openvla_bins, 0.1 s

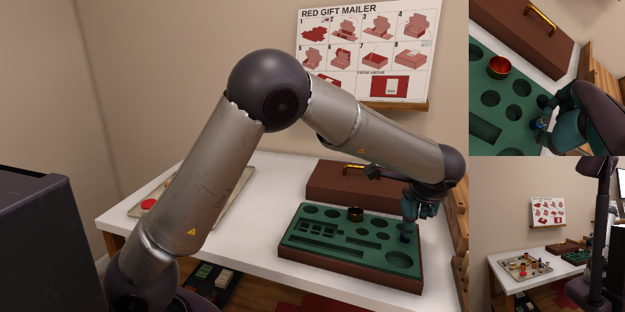R 393 163 695, 6 92 39, 44 -38 81, 14, tips 15 26 124, 15 67 125, 7 43 69, -10 40 62, -22 39 56. Base. Camera 521, -7 -92 -39

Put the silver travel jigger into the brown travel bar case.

128 128 128 128 128 128 40 128 128 128 128 128 128 127 128 129 128 128 129 128 128 128 128 128 128
